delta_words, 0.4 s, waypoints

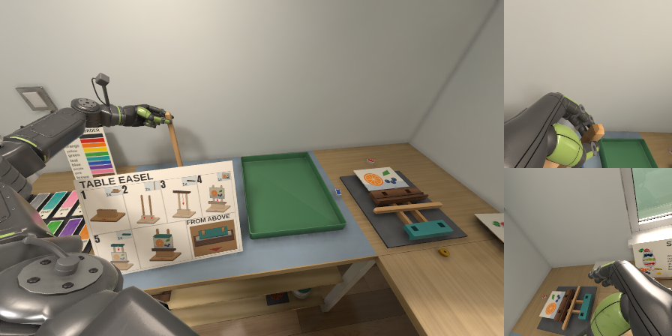R 441 165 96, -12 54 83, 99 5 11, 96, tips 15 -12 123, 21 106 124, 4 106 125, -13 107 122, -28 104 102. L -295 327 631, 91 40 7, 15 -16 -98, 10, tips 14 -34 125, 23 -59 125, 5 -59 125, -11 -43 55, -22 -42 50. Base. Head 29 41. Camera 627, 0 66 75, 100 0 0

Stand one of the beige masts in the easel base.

R right 0 tipaway 0 L right 1 down 33 near 5 close 10t502476491i499510496m500514493r500501500l501500500 B500500500
